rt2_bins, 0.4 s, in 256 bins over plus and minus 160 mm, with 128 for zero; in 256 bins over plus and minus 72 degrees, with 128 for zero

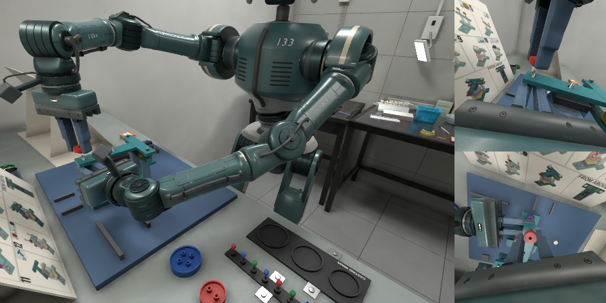R 585 -182 1019, 0 0 -100, 38 -93 0, 25. L 585 -180 963, 5 -100 -5, -100 -5 0, 13. Base. Camera 759 342 1249, -72 -52 -46, -60 80 3

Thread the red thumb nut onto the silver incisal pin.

0 128 127 121 128 128 128 252 128 128 128 128 128 128 255 128 128 128
